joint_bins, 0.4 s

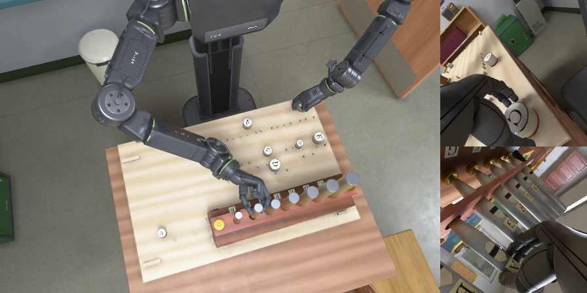R joints 92 38 -123 101 -44 -45 49, 650 -93 233, 99 -11 -1, 11 99 1, 17, tips 13 23 104, 20 52 106, 5 53 105, -8 35 48, -18 34 44. L joints 70 78 -110 124 98 -35 -60, 306 220 37, 0 0 -100, -1 100 0, 56, tips 13 -5 104, 20 -73 106, 5 -73 105, -8 -34 55, -18 -33 49. Torso joints 871. Base. Camera 753 -219 1133, -32 8 -94, 27 96 -1

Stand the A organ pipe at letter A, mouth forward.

117 122 125 117 115 122 138 9 128 128 128 128 128 128 128 128 128 128 128 128 128 128 128 127 127 128 126 130 129 125 176 128 128 128 128 128 128 128 128 128 128 128 128 128 128 128 129 128 128 128
